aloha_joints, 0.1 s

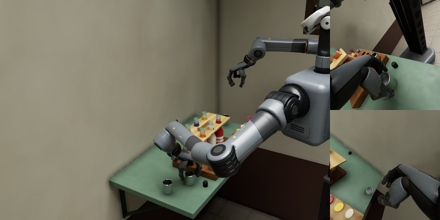R joints 70 74 -62 96 -100 57 -156, 613 -176 264, 0 0 -100, 96 29 0, 32, tips 17 23 123, 26 71 125, 6 71 124, -13 40 66. L joints -3 69 -8 105 104 -85 -90, 392 373 51, 0 0 -100, 23 97 0, 53, tips 17 -12 124, 27 -81 125, 6 -82 125, -13 -40 66. Torso joints 706. Base. Camera -596 1237 960, 73 -55 -41, -62 -78 -5
[-0.052, 1.197, -0.137, 1.837, 1.807, -1.486, -1.577, 0.55, 0.017, -0.012, 0.124, 0.027, -0.081, 0.125, 0.006, -0.082, 0.125, -0.013, -0.040, 0.066, 1.220, 1.292, -1.086, 1.671, -1.746, 0.994, -2.727, 0.33, 0.017, 0.023, 0.123, 0.026, 0.071, 0.125, 0.006, 0.071, 0.124, -0.013, 0.040, 0.066, 0.706, 0.000, 0.000, 0.000]

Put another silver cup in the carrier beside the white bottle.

[-0.052, 1.198, -0.136, 1.838, 1.807, -1.486, -1.576, 0.42, 0.017, -0.021, 0.124, 0.026, -0.073, 0.125, 0.006, -0.073, 0.125, -0.013, -0.040, 0.066, 1.220, 1.292, -1.086, 1.671, -1.746, 0.994, -2.727, 0.33, 0.017, 0.023, 0.123, 0.025, 0.071, 0.125, 0.006, 0.071, 0.124, -0.013, 0.040, 0.066, 0.706, 0.000, 0.000, 0.000]
